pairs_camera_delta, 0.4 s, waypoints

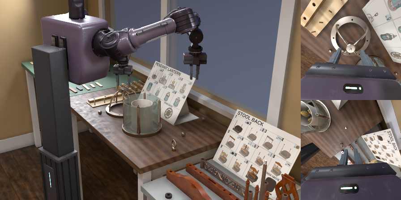R 218 -115 1913, 0 92 38, 100 0 1, 18. L -166 -96 2362, 0 92 38, 97 8 -21, 60. Base. Camera 990, 0 -92 -38

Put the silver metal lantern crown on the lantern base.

R: position x=+0 y=+0 z=+0 rotation rx=-0.1 ry=+0.0 rz=+0.0 | L: position x=+0 y=+36 z=+15 rotation rx=+0.1 ry=+0.0 rz=+0.0 | base forward=+0 left=+0 turn_left=+0.0
